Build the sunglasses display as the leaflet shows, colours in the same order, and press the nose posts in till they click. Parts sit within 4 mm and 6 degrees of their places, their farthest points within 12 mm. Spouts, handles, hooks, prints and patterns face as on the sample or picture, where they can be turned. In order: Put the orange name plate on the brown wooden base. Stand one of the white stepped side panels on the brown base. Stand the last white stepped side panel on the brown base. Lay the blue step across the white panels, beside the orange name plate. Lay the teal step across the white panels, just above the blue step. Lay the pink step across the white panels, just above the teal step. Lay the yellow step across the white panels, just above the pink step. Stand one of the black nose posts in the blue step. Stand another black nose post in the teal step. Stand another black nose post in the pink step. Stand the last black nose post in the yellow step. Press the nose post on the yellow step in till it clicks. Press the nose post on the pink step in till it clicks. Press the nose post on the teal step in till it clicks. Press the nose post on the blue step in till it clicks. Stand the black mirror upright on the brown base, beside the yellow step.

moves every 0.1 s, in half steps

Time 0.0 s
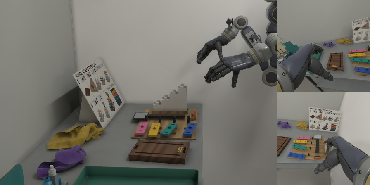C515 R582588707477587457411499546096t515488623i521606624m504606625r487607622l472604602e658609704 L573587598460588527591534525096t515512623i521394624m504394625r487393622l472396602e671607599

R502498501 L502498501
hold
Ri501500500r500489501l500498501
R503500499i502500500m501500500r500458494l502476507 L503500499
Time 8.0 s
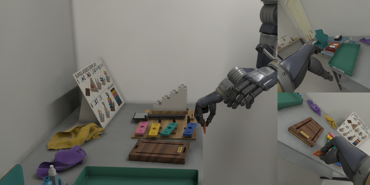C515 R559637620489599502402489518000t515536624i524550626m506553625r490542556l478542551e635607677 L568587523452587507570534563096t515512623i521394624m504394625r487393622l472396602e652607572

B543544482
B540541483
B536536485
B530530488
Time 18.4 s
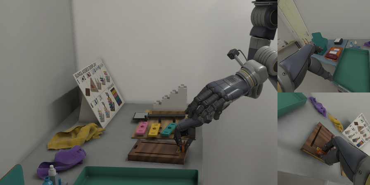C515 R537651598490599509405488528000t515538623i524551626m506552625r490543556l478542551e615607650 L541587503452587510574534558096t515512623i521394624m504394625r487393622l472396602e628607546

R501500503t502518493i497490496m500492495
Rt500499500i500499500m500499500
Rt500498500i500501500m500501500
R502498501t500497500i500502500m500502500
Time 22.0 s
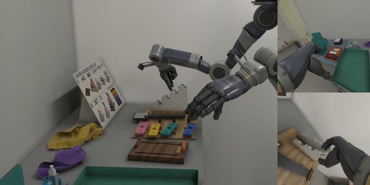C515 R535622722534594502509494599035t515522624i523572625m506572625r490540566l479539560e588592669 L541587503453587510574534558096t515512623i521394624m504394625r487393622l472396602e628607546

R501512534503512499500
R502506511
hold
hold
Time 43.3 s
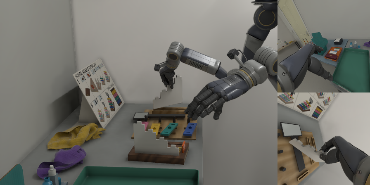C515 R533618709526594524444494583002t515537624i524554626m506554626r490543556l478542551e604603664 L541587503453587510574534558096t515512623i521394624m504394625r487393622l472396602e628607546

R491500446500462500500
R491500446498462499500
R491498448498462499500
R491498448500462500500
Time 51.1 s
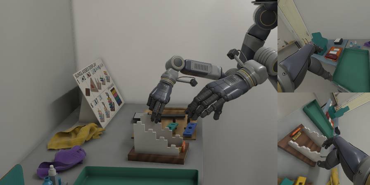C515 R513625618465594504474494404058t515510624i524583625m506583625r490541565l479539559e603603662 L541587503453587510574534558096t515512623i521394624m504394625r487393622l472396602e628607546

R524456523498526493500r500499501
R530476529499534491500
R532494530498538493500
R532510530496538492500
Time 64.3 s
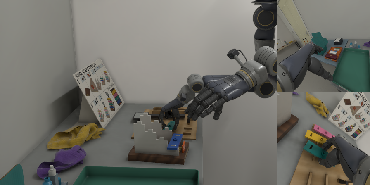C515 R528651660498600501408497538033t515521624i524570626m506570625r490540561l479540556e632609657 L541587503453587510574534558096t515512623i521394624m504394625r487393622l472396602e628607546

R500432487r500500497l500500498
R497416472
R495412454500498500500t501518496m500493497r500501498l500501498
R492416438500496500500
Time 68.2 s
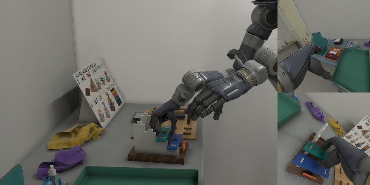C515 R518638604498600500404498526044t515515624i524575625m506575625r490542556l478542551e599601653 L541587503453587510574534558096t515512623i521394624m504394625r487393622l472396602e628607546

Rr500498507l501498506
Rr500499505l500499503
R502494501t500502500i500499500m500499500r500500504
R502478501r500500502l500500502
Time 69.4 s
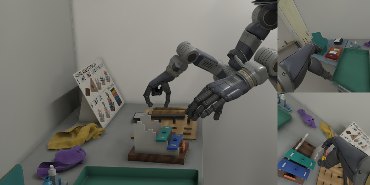C515 R513612618498600500403498525047t515516624i524578625m506578625r490540566l479539560e593598658 L541587503453587510574534558096t515512623i521394624m504394625r487393622l472396602e628607546

R470542593
R474558588502496501500
R474562586
R475564584499498502500
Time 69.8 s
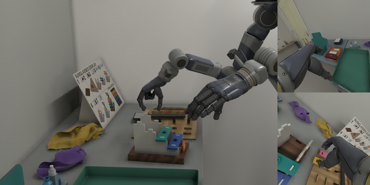C515 R506623638498600501402498522047t515516624i524578625m506578625r490540566l479539560e600601664 L541587503453587510574534558096t515512623i521394624m504394625r487393622l472396602e628607546

R474564582499496502500
R474564582
R476564581501498503500
R478562577499496502500e498494523
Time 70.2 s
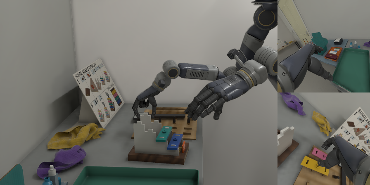C515 R500638656498600500402498519047t515516624i524578625m506578625r490540566l479539560e603602668 L541587503453587510574534558096t515512623i521394624m504394625r487393622l472396602e628607546

R478554569
R484540552
R491524533
R497510516502500501500
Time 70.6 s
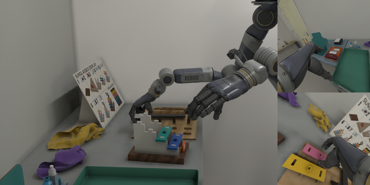C515 R496647668498600500402498518047t515516624i524578625m506578625r490540566l479539560e602600671 L541587503453587510574534558096t515512623i521394624m504394625r487393622l472396602e628607546

hold
hold
hold
hold
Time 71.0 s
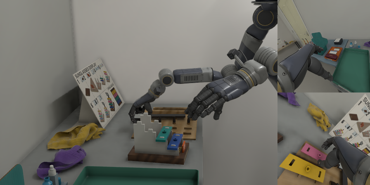C515 R496648668498600501402497518047t515516624i524578625m506578625r490540566l479539560e602600671 L541587503453587510574534558096t515512623i521394624m504394625r487393622l472396602e628607546

R503512499500498500500
R503524499
R503528499
R503524499
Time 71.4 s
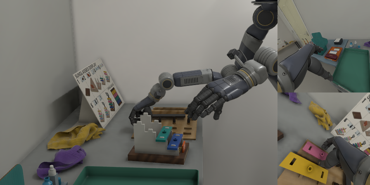C515 R496653668498600501401498517047t515516624i524578625m506578625r490540566l479539560e602600671 L541587503453587510574534558096t515512623i521394624m504394625r487393622l472396602e628607546

R503514499
hold
R502500501
hold
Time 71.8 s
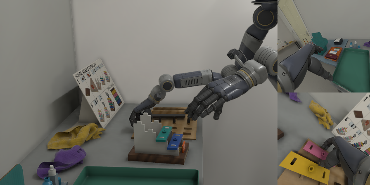C515 R496654668498600501401498517047t515516624i524578625m506578625r490540566l479539560e602600671 L541587503453587510574534558096t515512623i521394624m504394625r487393622l472396602e628607546

Rt500504500i500496500m500496500
R504498499t500505500i500495500m500495500
R506498500i500495500m500495500
R506498500498500499500t500504500i500495500m500495500
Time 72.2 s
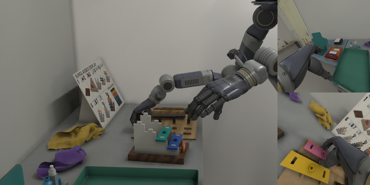C515 R497654668498600500401498517038t515520624i524573625m506573625r490540566l479539560e602601670 L541587503453587510574534558096t515512623i521394624m504394625r487393622l472396602e628607546

R504498501t500504500i500495500m500495500
Rt500504500i500495500m500495500
Rt500503499i500499499m500499499
Rt501510498i499497499m500497499r500500498l500501498
Rt501517496i499494498m500494497r500500497l500500497
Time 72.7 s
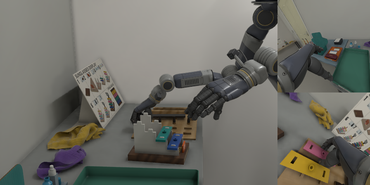C515 R497654668498600500401498517035t515521624i524571625m506571625r490540566l479539559e602601671 L541587503453587510574534558096t515512623i521394624m504394625r487393622l472396602e628607546

Rt501518496i499492498m499492497l501500497
Ri499491498m499491497r500500497l501500497
Rr500500497
Rm500492498l500500498
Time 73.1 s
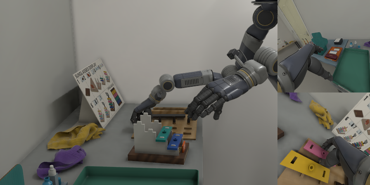C515 R497654668498600500401498517033t515522624i523571625m506570625r490540562l479539556e602601671 L541587503453587510574534558096t515512623i521394624m504394625r487393622l472396602e628607546

Rr500500497l500500498
R502496501
R503482499r500500497l500501498
R503460499
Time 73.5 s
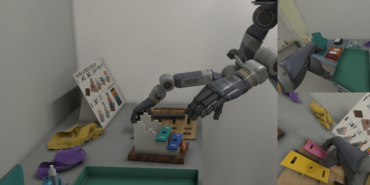C515 R497653668498600500401498517033t515522624i523570625m506570625r490540559l479539554e602601671 L541587503453587510574534558096t515512623i521394624m504394625r487393622l472396602e628607546

R505436493
R505414485r500501498l500501498
R508404471
R511404457500502500500
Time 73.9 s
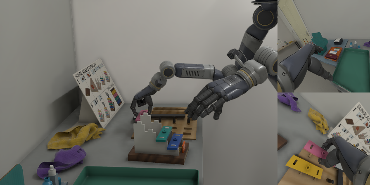C515 R498636664498600500401498517033t515522624i523570625m506570625r491541557l479541551e601600671 L541587503453587510574534558096t515512623i521394624m504394625r487393622l472396602e628607546

R514412441r499502499l500501499
R514420429500502500500e474488495
R517430419500504500500
R519440414500504500500
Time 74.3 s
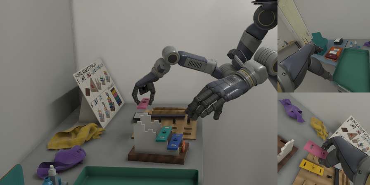C515 R500620652497600500402497519033t515522624i523570625m506570625r490542556l478542551e597598669 L541587503453587510574534558096t515512623i521394624m504394625r487393622l472396602e628607546

R520450407500504500500
R521458403500504500500
R522466400500504500500
R523478398500504500500
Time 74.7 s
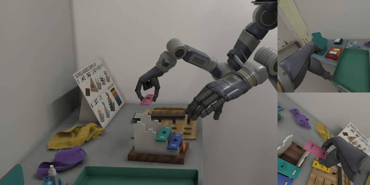C515 R505609629497600500403497523033t515522624i523570625m506570625r490542556l478542550e590595662 L541587503453587510574534558096t515512623i521394624m504394625r487393622l472396602e628607546

R522500400500504500500
R520524407e485490463
R516554429500502500500e500500477
R511574455
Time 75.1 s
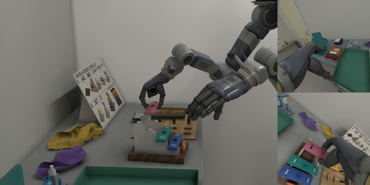C515 R509614609497600501403497525033t515522624i523570625m506570625r490542556l478542550e588594654 L541587503453587510574534558096t515512623i521394624m504394625r487393622l472396602e628607546

R507568479
R505546493
R503524499
hold
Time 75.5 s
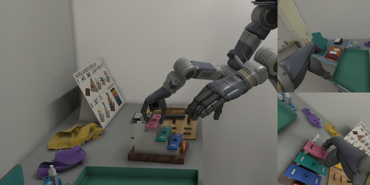C515 R509626606497600501403497525033t515522624i523570625m506570625r490542556l478542550e591596653 L541587503453587510574534558096t515512623i521394624m504394625r487393622l472396602e628607546

hold
hold
R496502505499502497500
R491506507499502496500
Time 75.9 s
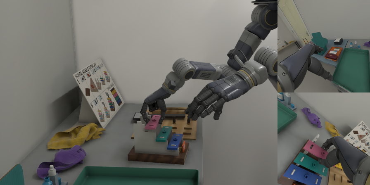C515 R509626606498600500403498526033t515522624i523570625m506570625r490542556l478542550e590596653 L541587503453587510574534558096t515512623i521394624m504394625r487393622l472396602e628607546

R492508504
R497510501
R502516501
R504520501
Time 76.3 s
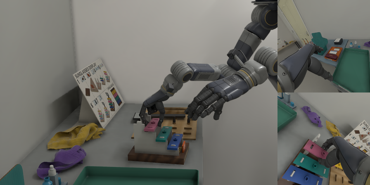C515 R508629606499600500403499526033t515522624i523570625m506570625r490542556l478542550e590596653 L541587503452587510574534558096t515512623i521394624m504394625r487393622l472396602e628607546

R503514503
R501504503
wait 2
Rt500509499i500496500m500496499
R501498503t500499500i500499500m500499500
Rt500498500i500501500m500502500
Rt500498500i500503500m500503500
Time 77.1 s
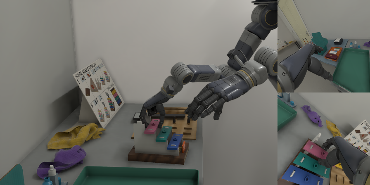C515 R508630606499600500403499526036t515520624i523571625m506571625r490542556l478542550e591596653 L541587503453587510574534558096t515512623i521394624m504394625r487393622l472396602e628607546

Rt500497500i500505500m500504500
Rt500494500i500507500m500507500r500499502l500499501
Rt500495500m500506500r500497503l501498505
Ri500504500r500498506l500499504
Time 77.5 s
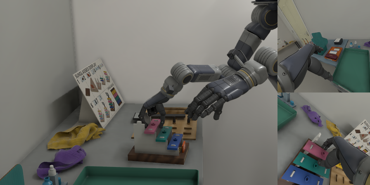C515 R508630606499600500403499526048t515515624i523577625m506578625r490541558l478541552e591596653 L541587503453587510574534558096t515512623i521394624m504394625r487393622l472396602e628607546

R502496501t500498500i500503500m500503500r500499504l501498504
R502480501t500495500i500506500m500506500l500499504
R502462501r500500502l501499504
R502440505r500500502l500500504
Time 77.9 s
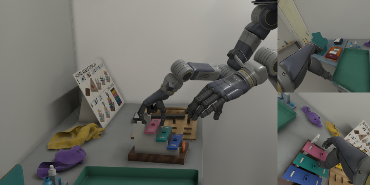C515 R508626606499600500403499526057t515511624i523583625m506583625r490540562l478539557e590595653 L541587503453587510574534558096t515512623i521394624m504394625r487393622l472396602e628607546

R504426512r500500502l501500502
R504424537500498500500r500500502
R506438563500496500500r500500502
R507480585500496500500r500500502
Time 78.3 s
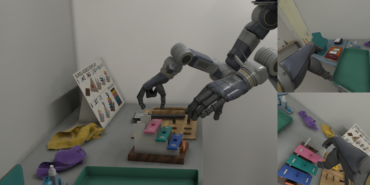C515 R508611614498600500403498525060t515509624i523584625m506585625r490540565l479539559e588594655 L541587503453587510574534558096t515512623i521394624m504394625r487393622l472396602e628607546

R507522596500494500500e541526546
R507548596502494501500e553530544
R508560587502496501500
R505566582499496502500
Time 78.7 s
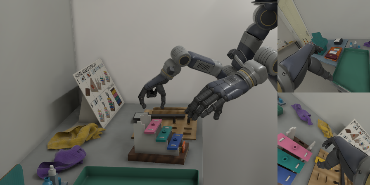C515 R509620634498600501402498521060t515509624i523584625m506585625r490540566l479539559e599601664 L541587503453587510574534558096t515512623i521394624m504394625r487393622l472396602e628607546

R505568582499496502500
R508570581500496500500
R507568579502496501500
R506568574502496501500
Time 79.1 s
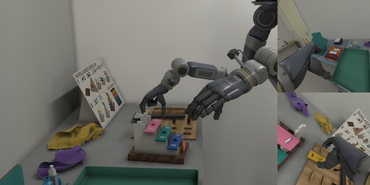C515 R510635651498600501402498517060t515509624i523584625m506585625r490540566l479539559e611605666 L541587503453587510574534558096t515512623i521394624m504394625r487393622l472396602e628607546

R505564565
R505554546499498502500
R503538527
R503518510
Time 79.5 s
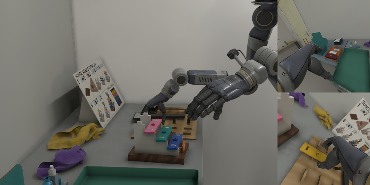C515 R511646661497600500401497516060t515509624i523584625m506585625r490540566l479539559e616606666 L541587503453587510574534558096t515512623i521394624m504394625r487393622l472396602e628607546

R501504503
hold
hold
R503510499t500504500i500496500m500496500
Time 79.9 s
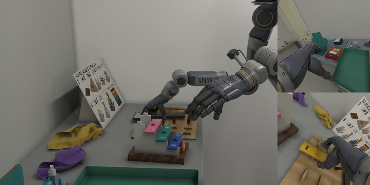C515 R511648662497600501401497516060t515509624i523584625m506585625r490540566l479539559e616606666 L541587503453587510574534558096t515512623i521394624m504394625r487393622l472396602e628607546

R503522499t500505500i500495500m500495500
R504528499i500495500m500495500
R502524501t500504500i500495500m500495500
R502514501t500504500i500495500m500495500
